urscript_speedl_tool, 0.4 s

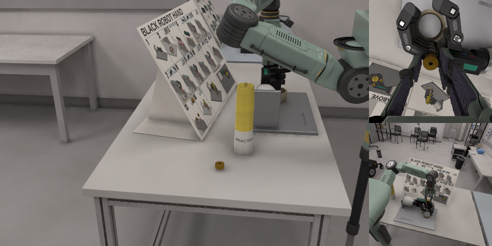R 292 431 1457, 0 100 0, 6 0 -100, 30. Base. Camera 609, -1 43 90, 100 2 0

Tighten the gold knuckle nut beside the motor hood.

speedl(in_tool([-0.002, -0.001, 0.000, 0.02, 0.00, -2.02]), a=5)
rq_move(191)
set_base([0.000, 0.000, 0.000])
